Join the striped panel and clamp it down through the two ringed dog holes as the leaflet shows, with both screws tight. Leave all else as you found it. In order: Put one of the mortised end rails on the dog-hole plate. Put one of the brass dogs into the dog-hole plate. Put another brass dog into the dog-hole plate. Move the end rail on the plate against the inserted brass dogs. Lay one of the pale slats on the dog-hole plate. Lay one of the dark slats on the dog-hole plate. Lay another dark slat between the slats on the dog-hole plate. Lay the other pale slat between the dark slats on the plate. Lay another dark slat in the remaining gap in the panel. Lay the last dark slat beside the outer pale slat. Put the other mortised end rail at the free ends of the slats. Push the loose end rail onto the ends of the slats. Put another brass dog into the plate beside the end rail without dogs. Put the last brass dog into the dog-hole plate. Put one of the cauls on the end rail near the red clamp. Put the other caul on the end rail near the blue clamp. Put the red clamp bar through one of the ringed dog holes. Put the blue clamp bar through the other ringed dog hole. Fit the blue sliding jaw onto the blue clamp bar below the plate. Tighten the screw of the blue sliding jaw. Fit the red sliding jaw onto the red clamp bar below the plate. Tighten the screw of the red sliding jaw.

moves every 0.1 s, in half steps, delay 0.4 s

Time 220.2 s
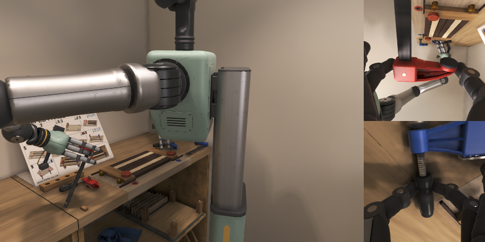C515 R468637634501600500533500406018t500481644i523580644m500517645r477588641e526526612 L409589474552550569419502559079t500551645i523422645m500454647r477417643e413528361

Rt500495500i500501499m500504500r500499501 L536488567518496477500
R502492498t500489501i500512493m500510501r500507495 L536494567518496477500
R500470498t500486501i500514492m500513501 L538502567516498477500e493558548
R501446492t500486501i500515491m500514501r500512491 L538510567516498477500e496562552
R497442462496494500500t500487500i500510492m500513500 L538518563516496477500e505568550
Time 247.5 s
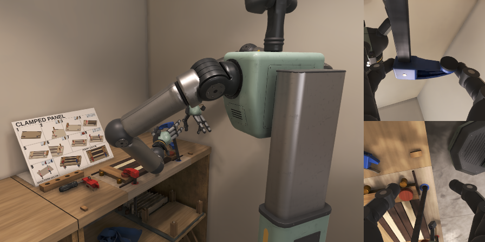C515 R513604598498600494573497432069t500456645i523603629m500543647r477603629e580501575 L477597579514470594405521521079t500551645i523422645m500454647r477422645e446568460

L522496493503500512500
L537496490505500522500
L528496494505500516500
L512496499502500506500
hold
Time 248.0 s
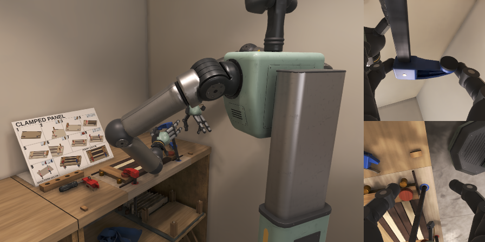C515 R513604598498600494573497432069t500456645i523603629m500543647r477603629e580501575 L476597579514470594404520521079t500551645i523422645m500454647r477422645e447569460

hold
R519476487506514496500 L517502493503498508500
R538450476511528491500 L531506488503500514500
R554428468515540487500 L533516490489506517500
R563418462517550485500 L522524495473512518500
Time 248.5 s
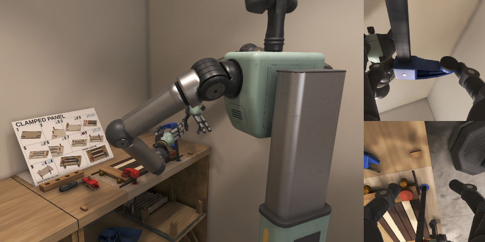C515 R513604598498600494573497432069t500456645i523603629m500543647r477603629e580501575 L481597578517469594403511521079t500551645i523422645m500454647r477422645e447569461

R567412458519552483500 L514524501463516516500
R569408459519554481500e509426462 L510528503455518517500
R569408459519554481500e500410440 L506534504449522519500
R569408459519556481500e495408425 L504538506447526518500
R569408459519556481500e494414417 L503542508448528523500
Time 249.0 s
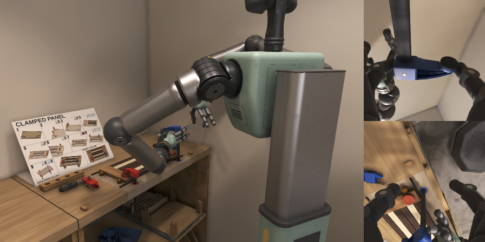C515 R525588591508600505546501411069t500456645i523603629m500543647r477603629e589486574 L486602577526484595404500526079t500551645i523422645m500454647r477422645e443561458

R569410461517556481500e494422409 L505548508448528527500
R569410463517554481500e492432405 L505552510446526528500
R565414464517552481500e492446411 L505552508448520529500
R554430470515544485500e491460421 L506548504458512523500
R542448477511532489500e490474437 L504542500471504518500
